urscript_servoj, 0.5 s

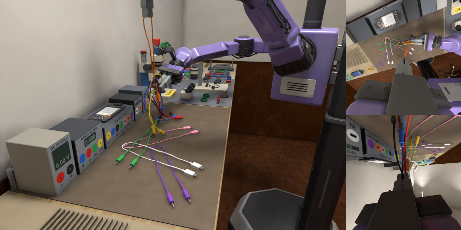R joints 88 -16 83 48 135 37 -76, 506 338 162, -3 91 -42, -99 -8 -11, 6. L joints 156 36 31 60 9 -138 45, 505 400 427, 0 0 -100, -21 -98 0, 2. Torso joints 636. Base. Camera -35 1086 412, 50 -78 -37, -84 -54 0
servoj([1.5354, -0.2809, 1.4454, 0.8411, 2.3563, 0.6505, -1.3200]) # right
rq_move(239) # right
servoj([2.7233, 0.6200, 0.5427, 1.0411, 0.1491, -2.4146, 0.7810]) # left
rq_move(249) # left
set_torso([0.636])
set_base([0.000, 0.000, 0.0000])

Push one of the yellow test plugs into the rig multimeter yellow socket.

servoj([1.4686, -0.2838, 1.4447, 0.8181, 2.3467, 0.6431, -1.3745]) # right
rq_move(255) # right
servoj([2.6617, 0.7021, 0.7258, 1.0067, 0.1424, -2.5981, 0.3759]) # left
rq_move(255) # left
set_base([0.000, 0.000, -0.0002])
